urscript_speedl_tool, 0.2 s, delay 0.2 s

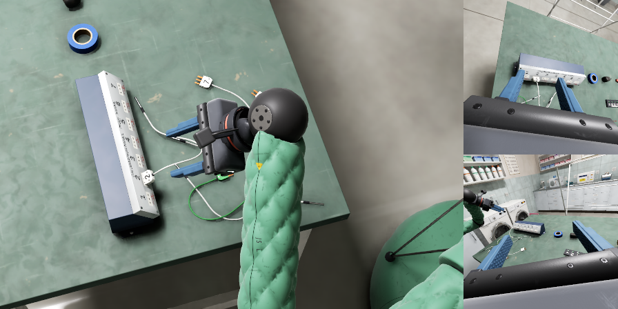R 80 1065 1159, -66 7 -75, -75 -3 66, 110. L -37 1136 541, -72 69 4, -14 -21 97, 57. Camera 2218, 4 90 43, 100 -5 0

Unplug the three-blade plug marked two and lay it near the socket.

speedl(in_tool([0.002, -0.003, 0.000, 0.00, 0.00, 0.00]), a=5) # right
rq_move(0) # right
speedl(in_tool([-0.087, 0.051, 0.168, 0.47, -0.50, 0.03]), a=5) # left
rq_move(153) # left
